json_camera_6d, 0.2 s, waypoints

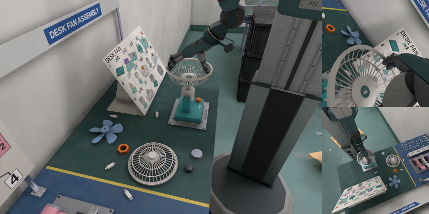R 117 -138 791, 3 69 72, -99 -5 9, 96, tips 18 -18 118, 21 128 108, 5 127 110. Base. Camera 608, -4 -78 -63
{"arm": {"position": [0.117, -0.138, 0.791], "rotation": [-0.098, 0.723, -0.684, -0.995, -0.050, 0.090], "gripper": 0.096, "thumb": [0.018, -0.018, 0.118], "index": [0.021, 0.128, 0.108], "middle": [0.005, 0.127, 0.110]}, "base": [0.000, 0.000, 0.000]}

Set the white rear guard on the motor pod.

{"arm": {"position": [0.118, -0.126, 0.801], "rotation": [-0.097, 0.721, -0.686, -0.995, -0.050, 0.088], "gripper": 0.096, "thumb": [0.026, -0.058, 0.078], "index": [0.028, 0.148, 0.089], "middle": [-0.005, 0.156, 0.086]}, "base": [0.000, 0.000, 0.000]}
